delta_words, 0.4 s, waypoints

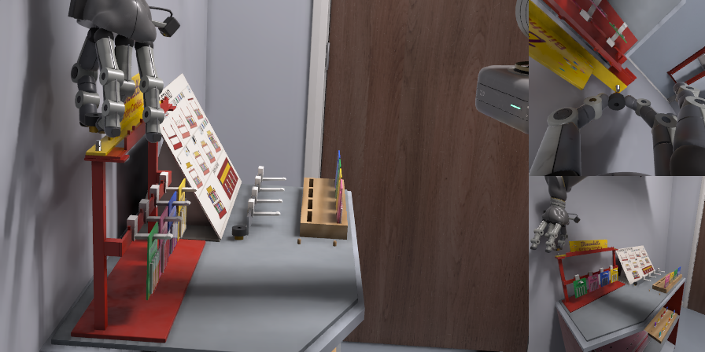R -220 225 1106, -17 98 -13, 62 0 -79, 24, tips 0 -25 176, 30 101 173, 0 22 178, -30 102 173. Base. Camera 564, 1 27 96, 100 -4 0

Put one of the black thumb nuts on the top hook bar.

R right 2 down 12 near 1 cw 1 close 15t500505499i500501499m500493498r500501500 B500500499
